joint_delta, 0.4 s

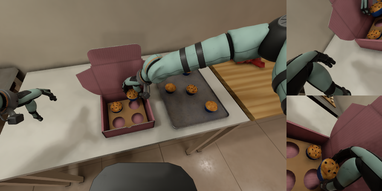R joints 99 36 -103 102 76 -33 50, 446 47 114, 0 0 -100, 48 88 0, 52, tips 13 7 105, 20 72 106, 5 71 106. L joints -20 85 20 141 82 -72 61, 337 345 175, 0 0 -100, -99 13 0, 70, tips 13 2 104, 18 -80 105, 4 -81 105. Torso joints 301. Base. Head 0 50. Camera 104 2 570, 59 0 -81, 0 -100 0

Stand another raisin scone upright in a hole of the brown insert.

R430469492461408516526485t500503500i500499500m500498500 L501500497500498501501501t500500500i500500500m500500500 B500500500
